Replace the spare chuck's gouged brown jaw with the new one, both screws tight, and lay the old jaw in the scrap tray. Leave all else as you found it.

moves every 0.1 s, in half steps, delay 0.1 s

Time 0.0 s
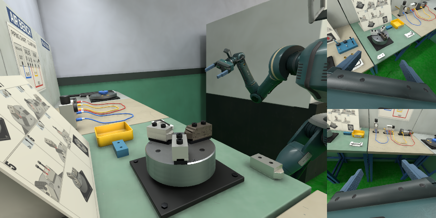C514 R572514524413541473459467585110e658556542 L595487336421560512525514596110e675509294

hold
B502501500
B506505501
B512511502
B518517503
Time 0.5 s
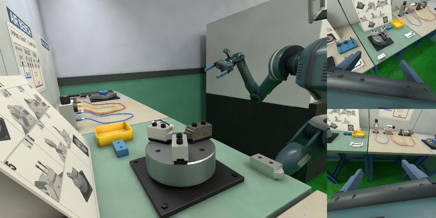C514 R570514522413541473458467585110e656556539 L593487334421560512525514596110e673509291

B524522503
B529526504
B533529504
B536532505
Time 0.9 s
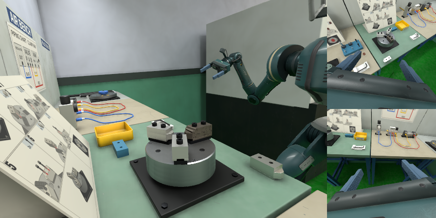C514 R557514505413541472457467584110e645556526 L582487318421560511524514596110e665509278

B538535506
B540537506
B541536506
B541536505
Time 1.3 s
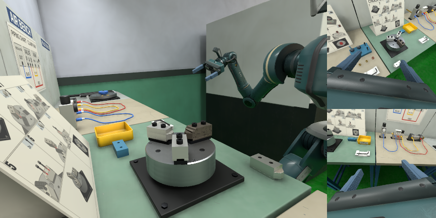C514 R543514487414541471456467584110e629556508 L572487300420560510522514597110e653509260

B539535505
B536533505
B534531505
B530527505
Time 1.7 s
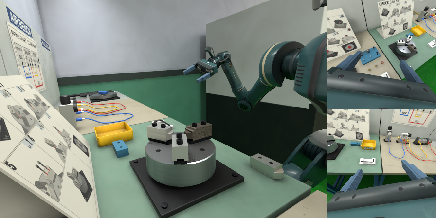C514 R528514468414541469455467583110e614556490 L560487281420560509521514597110e642509242

B525523504
B520518503
B515513502
B509507501
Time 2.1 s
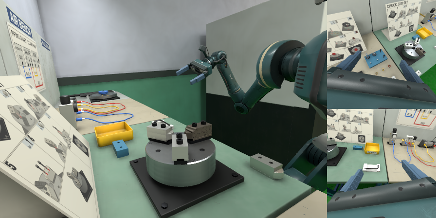C514 R520514457414541469454467582110e606556479 L554487270420560508520514597110e636509232

hold
hold
hold
hold
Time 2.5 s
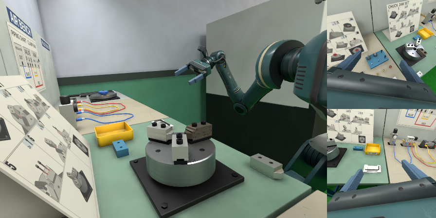C514 R520514456414541469454467582110e605556479 L553487270420560508520514597110e636509232

hold
hold
R494510494486508490460
R486522488473516475460
R481534479457526463460
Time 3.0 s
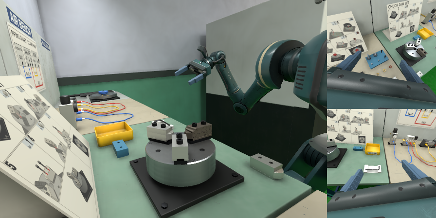C514 R519516455416544469456476586103e604555480 L553487270420560508520514597110e636509231

R477542475448536452460
R473548473442544448460
R471552471442550446460
R469554469444556444460
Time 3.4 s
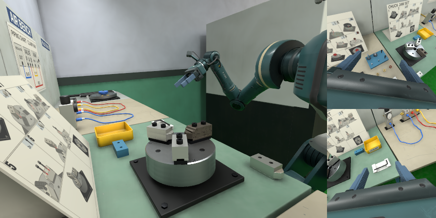C514 R513525450426560471482524595067e598548484 L553487269420560508520514597110e636509231

R469556469446560444460
R469558469450564446460
R467560469454566448467
R465566467458566453500e450472498
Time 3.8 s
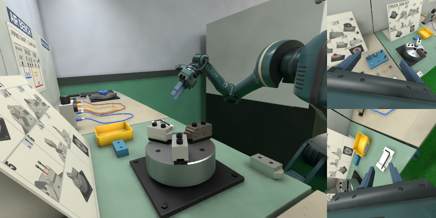C514 R505540442444579476547555570027e589539487 L553487269420560508520514597110e636509231

R465570469465560457500e448492484
R469560475479542471500
R477542481488522486500
R488522490
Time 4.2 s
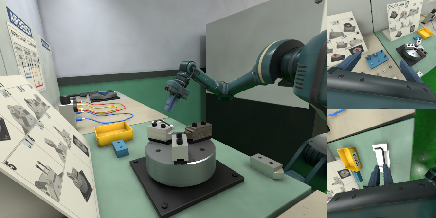C514 R499551437455587478576550541012e580539484 L553487269420560508520514597110e636509231

hold
hold
R500500500
R500504500
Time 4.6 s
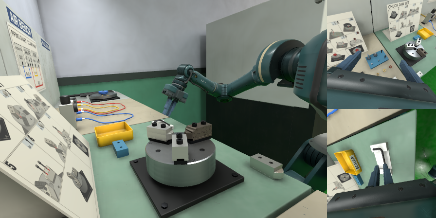C514 R498553436455587477577550539012e580539483 L553487269420560508520514597110e636509231

R498518500
R496534500
R494536498
R494528498
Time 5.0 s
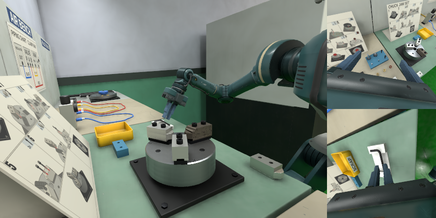C514 R498559436456587477577550539012e582542483 L553487269420560508520514597110e636509231

R492520496
R492516496
R494510498
hold
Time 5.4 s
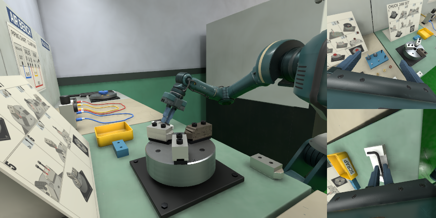C514 R496562435456587477577550539012e581543482 L553487269420560508520514597110e636509231

hold
R500500500500502500488
hold
R500500500500500500500
hold
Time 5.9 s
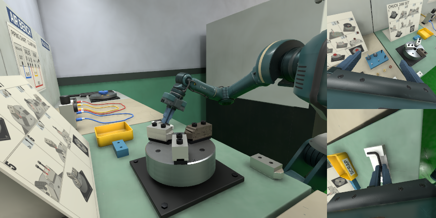C514 R496562435455587478578550539006e581543482 L553487269420560508520514597110e636509231

R500494500
R500484500
R502468492504490502500
R505452480508474508500
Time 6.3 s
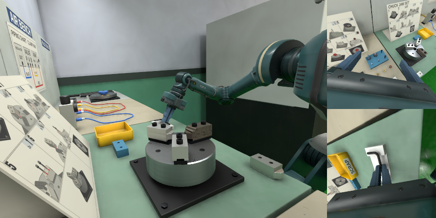C514 R496560435456587477577550540006e580542482 L553487269420560508520514597110e636509231

R509444460515452517500
R514444440523430525500
R516448431527416531500
R518454427529412537500
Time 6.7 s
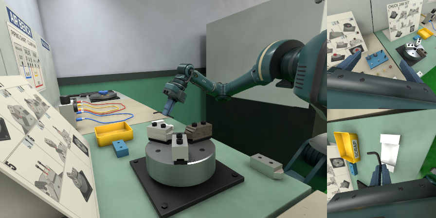C514 R498548425454584470546551573006e575537483 L553487269420560508520514597110e636509231

R519460423531410541500
R519462423531412543500e472500485
R517464425530414547500e473504481
R516466427530416551500
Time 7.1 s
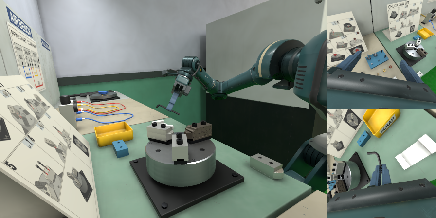C514 R502540409453578458475534591006e570536480 L553487269420560508520514597110e636509231

R519466425530418553500
R519466425530422555500
R518466427532422559500
R518466427532424563500
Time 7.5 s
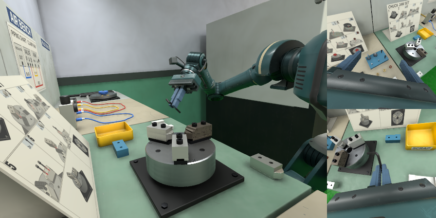C514 R506532392453570447421493561006e563535475 L553487269420560508520514597110e636509231

R518466427532428565500
R518468427532430567500
R518470427532432569500
R518472427532436571500
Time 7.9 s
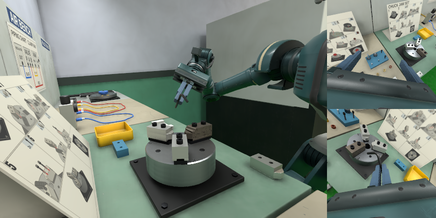C514 R510525376452561437419442506006e556534469 L553487269420560508520514597110e636509231

R518476431530440569500
R516486441526450563500
R512498454520462549500
R507510474511478530500
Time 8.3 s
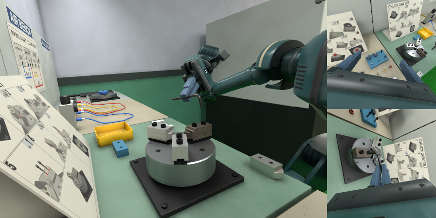C514 R513521362452552429461415464006e551534463 L553487269420560508520514597110e636509231

R502514488506490514500
hold
hold
hold
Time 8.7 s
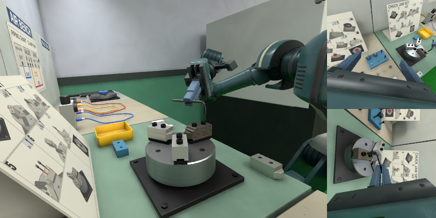C514 R514523360453550428472414458006e551535463 L553487269420560508520514597110e636509231

R498510500
R496520498500502500500
R496520498
R498514498
R500508500
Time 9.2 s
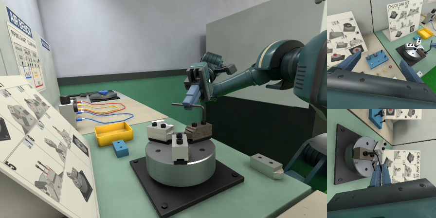C514 R513526359452550428472414458006e552536463 L553487269420560508520514597110e636509231

R500506500
R500506500
R500510500
hold
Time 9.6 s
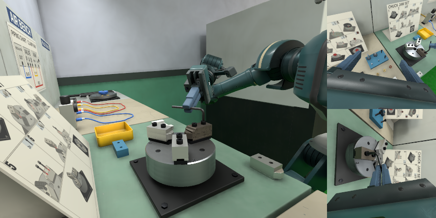C514 R513528359452550428472414458006e553537463 L553487269420560508520514597110e636509231

hold
R500502500502500500510
R500502500502500500507
hold
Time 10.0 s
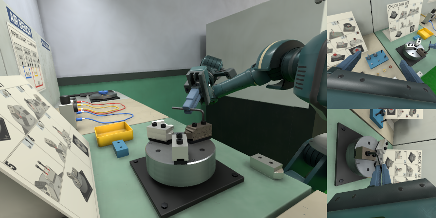C514 R513529359452551428472414458012e553537463 L553487269420560508520514597110e636509231

hold
R502498502
R506494508
R510490514504500498500
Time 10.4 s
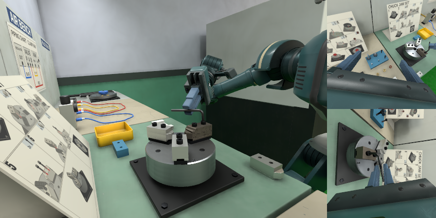C514 R514528360452551429472414458013e553537464 L553487269420560508520514597110e636509231

R507492516518500489500
R506496514533500477500
R504500512545502469500
R504502514553502464500
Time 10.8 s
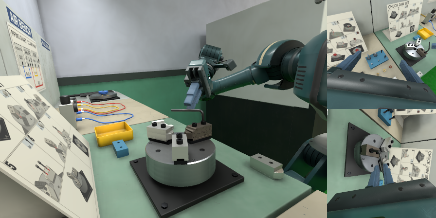C514 R515527363461571442460430441013e545528458 L553487269420560508520514597110e636509231

R504502514557500462500
R506502514557498462500e454420430
R506504514557500462500e466406445
R504508514551500466500e476410451
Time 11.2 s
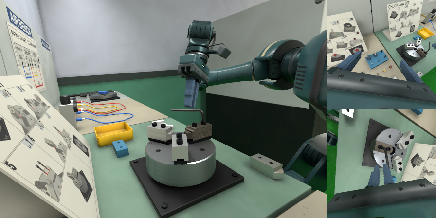C514 R516528366486597479446475419013e535511443 L553487269420560508520514597110e636509231

R500518510539500475500e489436464
R498526508527500483500e495462476
R498518504
hold
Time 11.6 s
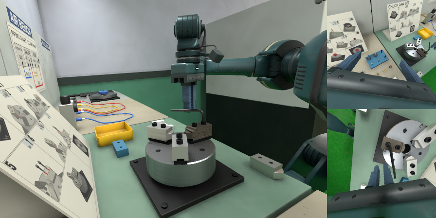C514 R516531368500600500445500417013e533501437 L553487269420560508520514597110e636509231

R500500500500500500500
hold
R498500498
R486500496e500488498
R472500491e500472492
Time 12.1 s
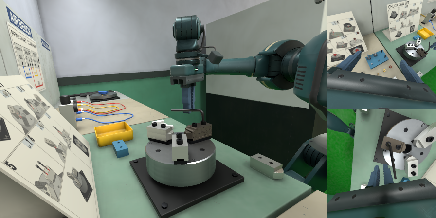C514 R516531368500600500445500417013e533500437 L553487269420560508520514597110e636509231

R470500485e500468488
R473500479e499472478
R473500467e497482468
R476500453
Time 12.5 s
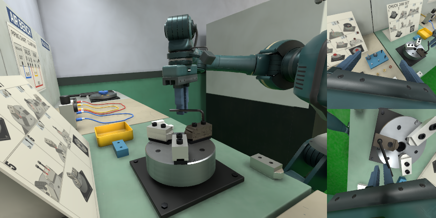C514 R510531364500600500445500417012e533495432 L553487270420560508520514597110e636509231

R488500436500504502500
R507500424500508502500
R528500427500510500500
R548500438500510500500
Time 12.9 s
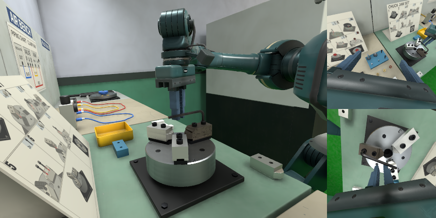C514 R509531350500600500441500419012e532493418 L553487269420560508520514597110e636509231

R557500460498508500500
R563500482498508500500
R568500510500508500500e499494520
R571500532500508500500e502476546
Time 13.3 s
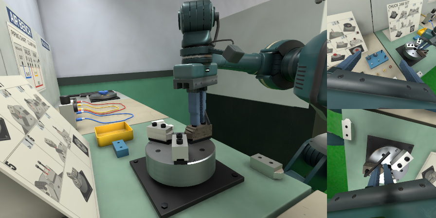C514 R521532343500600500436500423012e532493417 L553487269420560508520514597110e636509231

R558500552500510498500e504478562
R538500563500510498500e504492566
R506500568500508498500e504506566
R476500565500508498500
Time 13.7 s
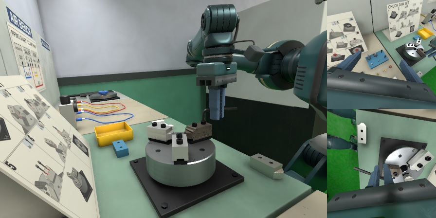C514 R532531354499600500431499428012e533490430 L553487269420560508520514597110e636509231

R450502548502508498500
R433500526502508500500
R432500492500510500500
R441500464500510500500
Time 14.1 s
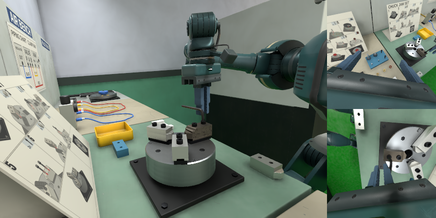C514 R521531362500600500427500432012e534492434 L553487270420560508520514597110e636509231

R464500441500508502500
R490500430500508502500
R522500435500510502500
R548500450500508500500
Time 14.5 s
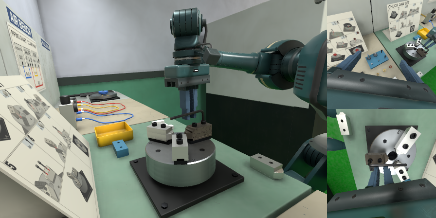C514 R515532350500600500422500437013e533491421 L553487269420560508520514597110e636509231

R567500476500508500500
R570498506500508500500
R559498538498510500500
R538500559498510500500
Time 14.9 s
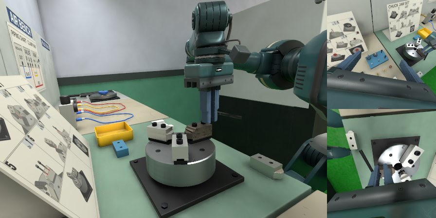C514 R528531347500600500418500442012e533490423 L553487269420560508520514597110e636509231

R508500568500508498500
R480500565502508498500
R452500548502508500500
R435502526500510500500
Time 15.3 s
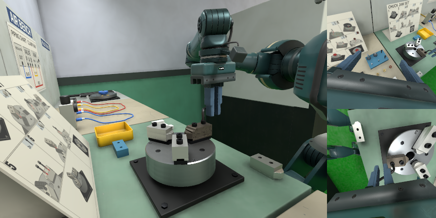C514 R528531361500600500415500448012e534491435 L553487269420560508520514597110e636509231

R432502494500510500500
R439500466500508500500e495490458
R462500441500508500500
R488500430500508500500
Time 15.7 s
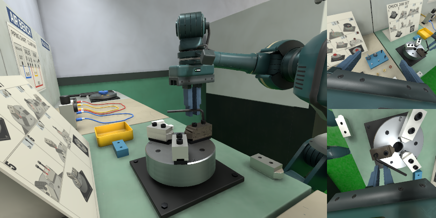C514 R515532358500600500411500454012e533491428 L553487270420560508520514597110e636509231

R522500435500508502500
R548500450500510502500
R565498476500510500500
R570500504500508500500
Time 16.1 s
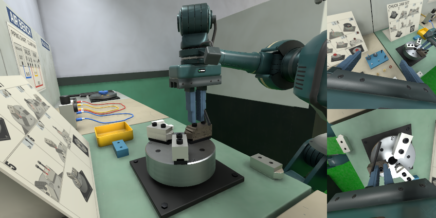C514 R521532345500600500408500460012e533489419 L553487269420560508520514597110e636509231

R559500536500508500500
R540500557500510500500
R510500568500510498500
R480500565500508498500
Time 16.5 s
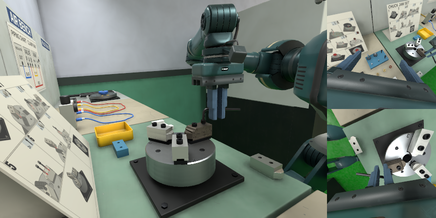C514 R532532354499600500406499466013e533490430 L553487269420560508520514597110e636509231

R452500550500508498500
R435500528500508500500
R432502496502508500500
R439500466502510500500
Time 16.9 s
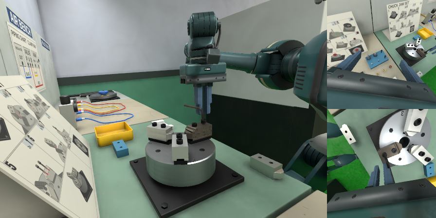C514 R521531363500600500404500472012e534491434 L553487270420560508520514597110e636509231

R462500441500510500500
R488500432500508502500
R520500435500508502500
R546498446500508502500
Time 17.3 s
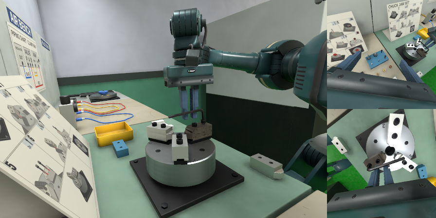C514 R515532350500600501402500479013e533490421 L553487270420560508520514597110e636509231

R565498474498508500500
R570500504498510500500
R559500536500510500500
R542500555500508498500
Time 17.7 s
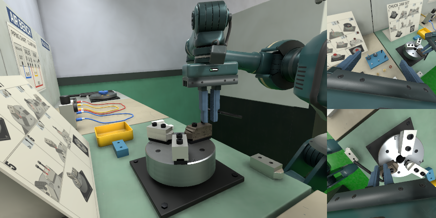C514 R528532347499600500401499486012e533489423 L553487269420560508520514597110e636509231

R518500559500508498500
R496500552500508500500
R485500540500510500500
R481500529500510498500
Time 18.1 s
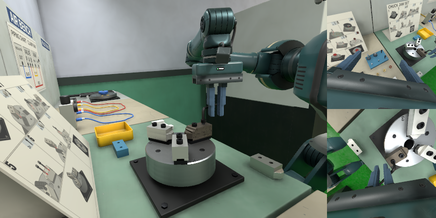C514 R531531359499600500400499492012e534490434 L553487269420560508520514597110e636509231

R483502517502508498500
R488500510502508500500
hold
hold
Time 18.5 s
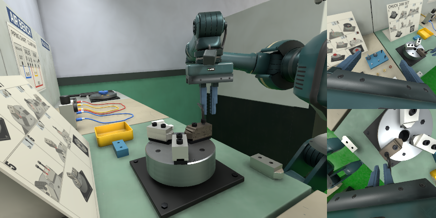C514 R528531362500600500400500498012e534491436 L553487269420560508520514597110e636509231

hold
R506490500e502488500
R512474500e504480500
R510454500e506472498
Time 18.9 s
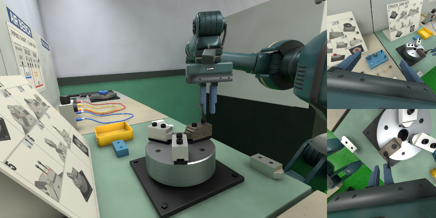C514 R529530362500600500400500498013e535488436 L553487269420560508520514597110e636509231

R502442498498500500500
R490456494496500500500
R480480489494500500500
R470500485490500500500
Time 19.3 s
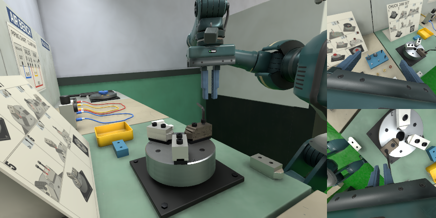C514 R528520361500600498400500498013e535484435 L553487269420560508520514597110e636509231

R467512483488500500500
R476510489492500500500
hold
hold
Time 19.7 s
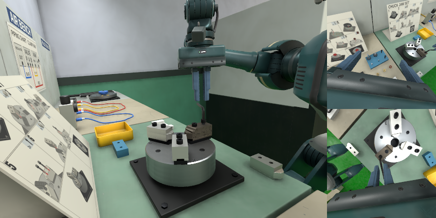C514 R523522358500600492400500498013e535487435 L553487269420560508520514597110e636509231

hold
hold
R504516498498504502500
R506532496498506502500
